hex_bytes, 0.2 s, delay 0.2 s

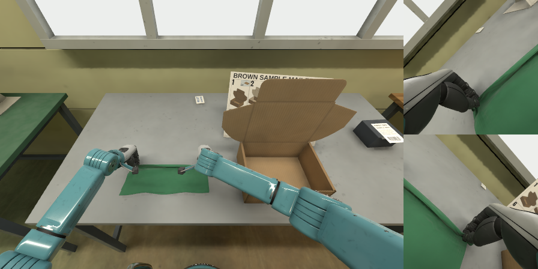R 7 623 393, 1 100 5, 1 -5 100, 0, tips 15 40 125, 22 50 126, 8 50 125. L -276 623 395, 0 100 5, 0 5 -100, 0, tips 16 -39 125, 22 -51 126, 6 -51 125. Base. Head 0 48. Camera 1465, 0 74 67, 100 0 0

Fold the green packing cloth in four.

8038327FE800800800FFF7D46C989782090A8767FB8B88368037CC7FA800800800FFF7DE92E8A18206D788A80173783E800800800800800
